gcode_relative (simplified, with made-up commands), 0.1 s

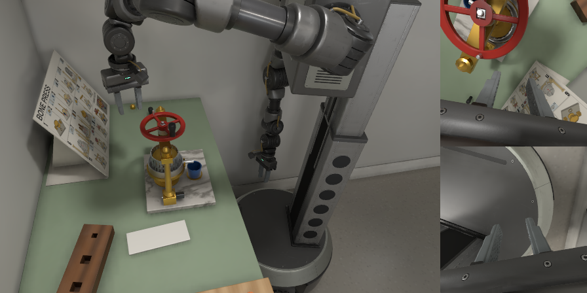R 82 -174 397, 3 24 -97, 47 -86 -19, 40. L 579 185 1029, -1 0 -100, 84 55 -1, 42. Base. Camera 326 942 1572, -1 -75 -66, -100 -4 6

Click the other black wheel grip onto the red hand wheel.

T2 G91 G1 X11.9 Y-6.7 Z-19.5 A0.0 B0.0 C-7.8 S42.1
